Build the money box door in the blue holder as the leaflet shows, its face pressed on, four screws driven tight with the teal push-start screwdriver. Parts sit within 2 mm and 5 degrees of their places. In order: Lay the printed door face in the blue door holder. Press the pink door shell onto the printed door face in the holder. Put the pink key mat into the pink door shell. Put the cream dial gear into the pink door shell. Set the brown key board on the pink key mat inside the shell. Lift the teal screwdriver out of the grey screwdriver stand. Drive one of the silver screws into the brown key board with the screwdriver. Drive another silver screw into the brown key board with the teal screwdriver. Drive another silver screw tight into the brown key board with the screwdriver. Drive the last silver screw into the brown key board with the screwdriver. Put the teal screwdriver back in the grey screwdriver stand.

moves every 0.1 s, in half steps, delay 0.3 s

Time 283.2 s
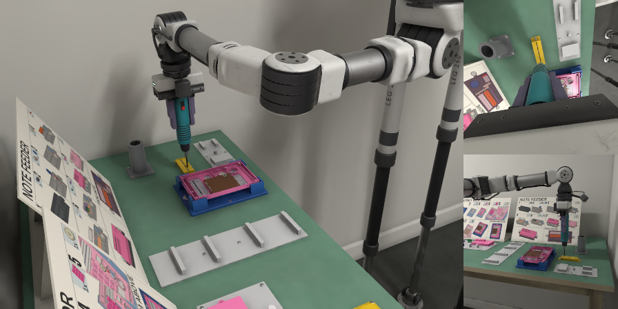C529 R465608490501600500591499541035e520557419

hold
R498498501
R497498499
hold
hold
hold
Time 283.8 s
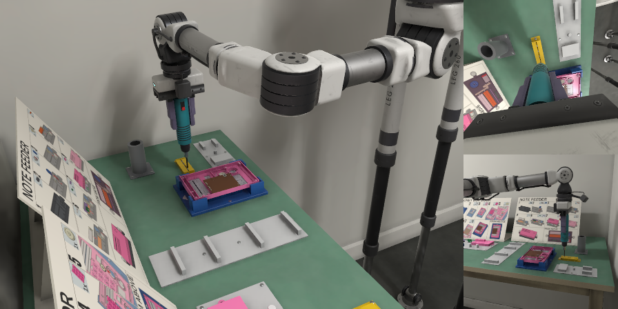C529 R465608490501600500591499541035e520557419

R500500500
R500502500
hold
R500502500
hold
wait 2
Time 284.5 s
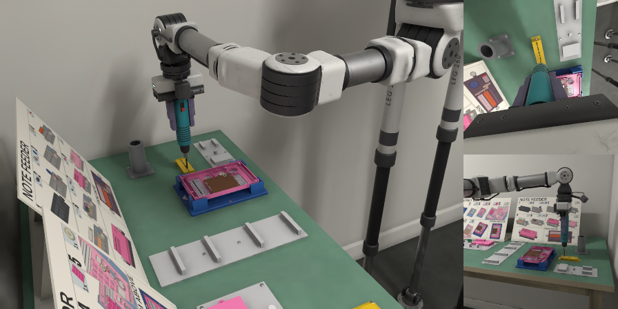C529 R465608490501600500591499541035e520557419

hold
hold
hold
hold
R500500500
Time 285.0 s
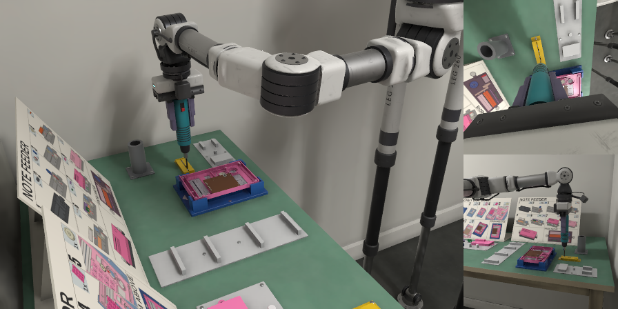C529 R465608490501600500591499541035e520557419

R500496500
R500494500
R500490500
R500488500
R500484500
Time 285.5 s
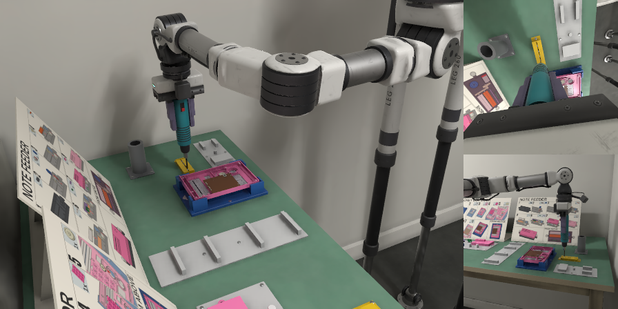C529 R465608490501600500591499541035e520557419

R501482502
R501486502
R500492500
hold
hold
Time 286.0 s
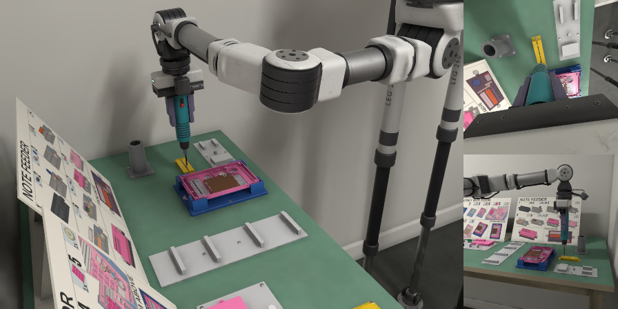C529 R465605490501600500591499541035e520555420

hold
hold
hold
hold
hold
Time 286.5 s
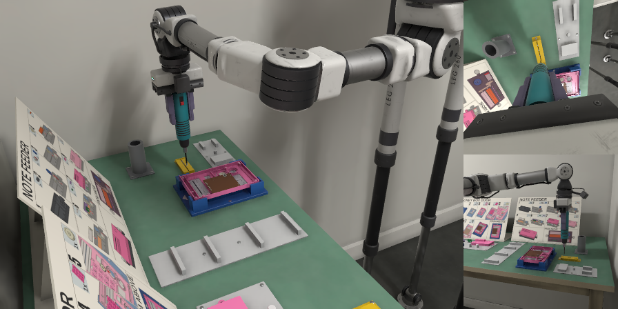C529 R465605490501600500591499541035e520555419

R506478498
R512460493
R536458478
R564470461
R581484450
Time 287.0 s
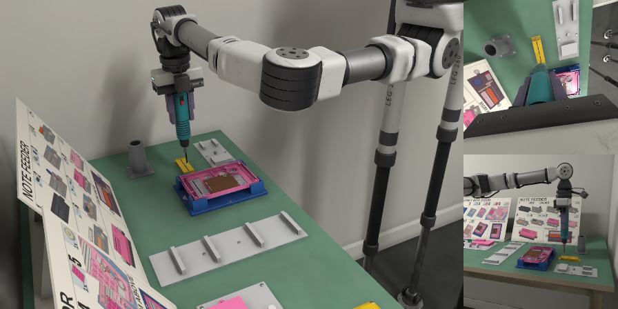C529 R466602490501600501591499541035e521553419

R586492447e566478432
R581500452e567476438
R571506458e557492451
R543514475e537504469
R519522489
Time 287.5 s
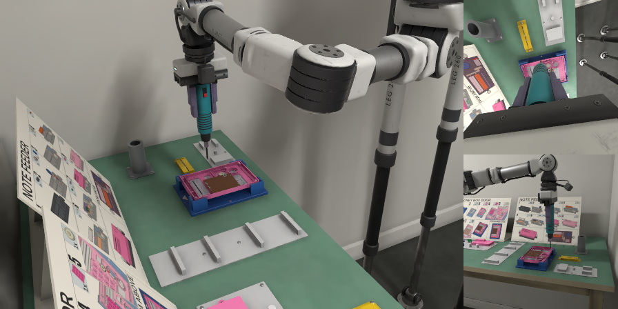C529 R484596478500600501591500541035e536549403

R506518498
R500508500
R500502500
hold
hold
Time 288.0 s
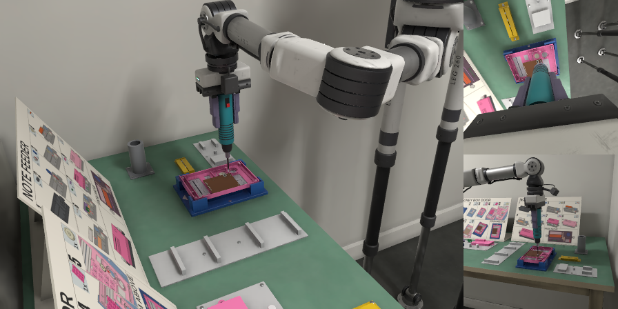C529 R492600474501600501591499541035e541550398

hold
hold
hold
hold
R499500498
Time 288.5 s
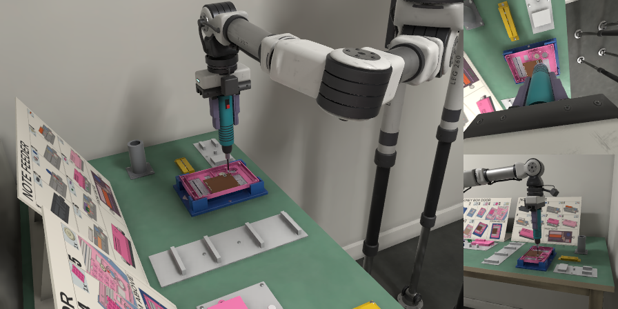C529 R492601474501600501591499541035e541551398

R499504498
R499504498
R500504500
hold
hold
